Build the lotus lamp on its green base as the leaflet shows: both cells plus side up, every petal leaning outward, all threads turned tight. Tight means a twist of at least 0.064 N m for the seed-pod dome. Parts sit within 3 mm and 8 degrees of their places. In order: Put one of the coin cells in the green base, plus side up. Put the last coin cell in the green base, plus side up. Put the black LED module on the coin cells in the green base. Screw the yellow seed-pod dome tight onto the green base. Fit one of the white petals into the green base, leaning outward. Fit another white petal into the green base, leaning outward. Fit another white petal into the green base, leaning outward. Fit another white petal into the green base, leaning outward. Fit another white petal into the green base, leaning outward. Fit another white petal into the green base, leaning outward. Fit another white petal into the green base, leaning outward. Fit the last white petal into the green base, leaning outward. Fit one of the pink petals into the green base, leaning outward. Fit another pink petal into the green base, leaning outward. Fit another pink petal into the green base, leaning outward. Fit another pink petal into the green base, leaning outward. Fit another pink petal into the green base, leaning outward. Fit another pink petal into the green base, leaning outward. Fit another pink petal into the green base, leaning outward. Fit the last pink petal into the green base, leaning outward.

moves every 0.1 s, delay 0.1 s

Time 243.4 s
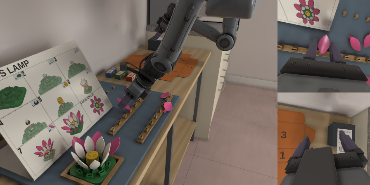C528 R526603641452579539520467592094e621594575 L484622448446581524540500592043e532506383

L500500500500500499500
L499501501498500495500
L498501502496500491503
L497500501495501488500
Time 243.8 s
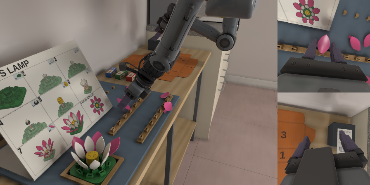C528 R526603641452579539520467592094e621594575 L484622448449583523540499592043e533506383

L498500500494501486500
L498500500493500486500
L498500501493500486500
L498499501493500485500
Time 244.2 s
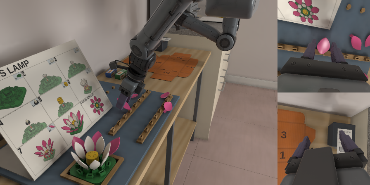C528 R526603641452579539520467592094e621594575 L483622449463592517540499591046e529507385

L499499500493500486500
L499499500494500488500
L500499501496500490500
L500500501497500494500
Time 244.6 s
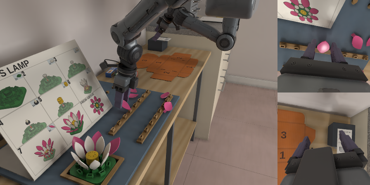C528 R526603641452579539520467592094e621594576 L482622449483598507540500592046e520511389

L500501500
hold
hold
L500502500500501500500
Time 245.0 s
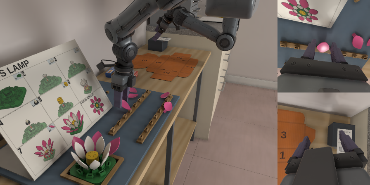C528 R526603641452579539520467592094e621594575 L482622449490599504540500592046e517512391

L500504500499501500483
L500504500
hold
hold
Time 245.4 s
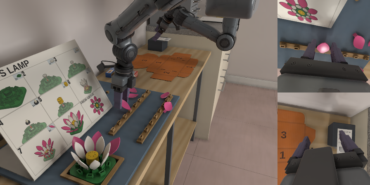C528 R526603641452579539520467592094e621594575 L482623449490599503541501591046e516512391

hold
hold
L500499500
L500496500
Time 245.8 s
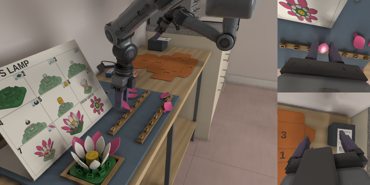C528 R526603641452579539520467592094e621594575 L482623449490599503541501591032e516512391

L500491500
L500489500
L500488499
L501488495
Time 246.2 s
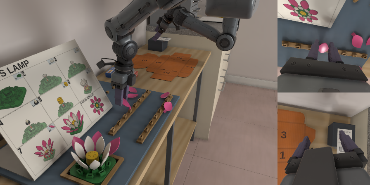C528 R526603641452579539520467592094e621594575 L482620449490599503541501591031e517512390

L502488491501498500500
L503490482501496501500
L503493475501494502500
L498497475501492503500
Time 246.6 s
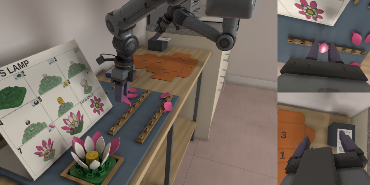C528 R526603641452579539520467592094e621594575 L482615446490599504539501592031e523509387

L491499478501490504500
L480499477501488504500
L472498472501488504500
L467495465501489504500e508500497
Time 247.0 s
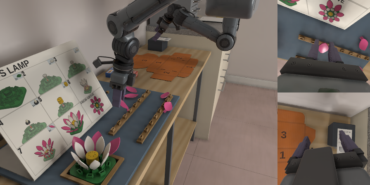C528 R526603641452579539520467592094e621594575 L480614436484599503526501596031e531505384

L466492460501490503500e508502497
L467491459501491503500
L468492458500492502500
L469492457500493502500
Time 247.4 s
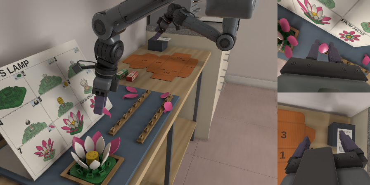C528 R526603641452579539520467592094e621594575 L464611417478598502508500600031e534505383

L470492456500494502500
L473493454500495501500
L474494454499496500500
L476497455499497500500
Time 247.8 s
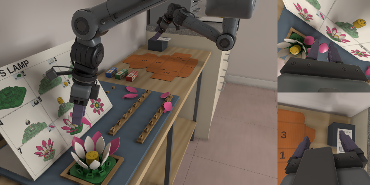C528 R526603641452579539520467592094e621594575 L451607398476597500499500600031e532505384

L479501457500498500500
L488509464500501500500
L496516474500503499500
L505522484500505498500
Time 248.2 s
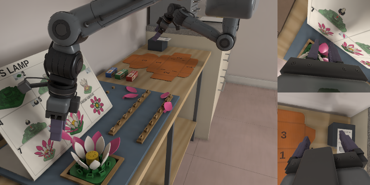C528 R526603641452579539520467592094e621594576 L442608380477597500497500600031e525507386

L508523492500506499500
L509518495
L507511498
hold
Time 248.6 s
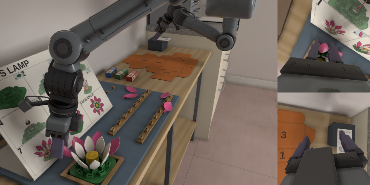C528 R526603641452579539520467592094e621594576 L445617375479598501504499600031e522509388

L501501500
hold
hold
L501501500499500500500
L501502500498499500500
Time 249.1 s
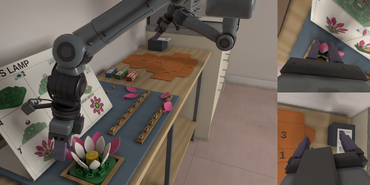C528 R526603641452579539520467592094e621594576 L446618374479598501504500600031e523509388

L501503500
L501503500
L501502500
L501503500
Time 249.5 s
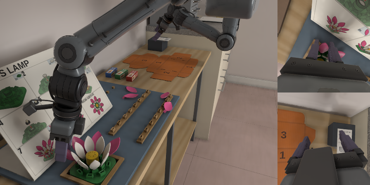C528 R526603641452579539520467592094e621594576 L447619374479598499503501600031e523509388

L500504500
L500503500
hold
hold
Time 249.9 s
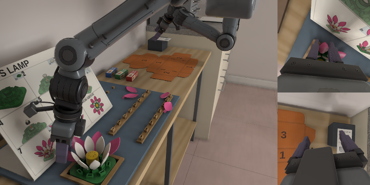C528 R526603641452579539520467592094e621594576 L447621374479598499503501600031e522509388

L500500500
hold
L500501500
L500502500
L500503500500500500512
hold
